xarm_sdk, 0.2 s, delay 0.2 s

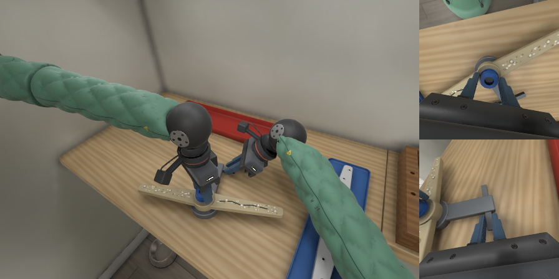R 766 53 18, -18 69 -70, 97 26 0, 14. L 627 61 69, 0 0 -100, 48 88 0, 43. Camera 388 -148 499, 63 44 -64, 49 -86 -10
right.set_servo_cartesian([766.5, 52.6, 17.9, 179.8, -45.8, 104.9])
right.set_gripper_position(110)
left.set_servo_cartesian([627.1, 61.0, 68.8, 179.9, -0.2, 151.3])
left.set_gripper_position(335)

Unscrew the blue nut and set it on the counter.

right.set_servo_cartesian([766.5, 52.4, 18.2, 179.9, -45.8, 104.8])
right.set_gripper_position(0)
left.set_servo_cartesian([626.7, 61.4, 69.1, 180.1, -0.2, 151.0])
left.set_gripper_position(26)
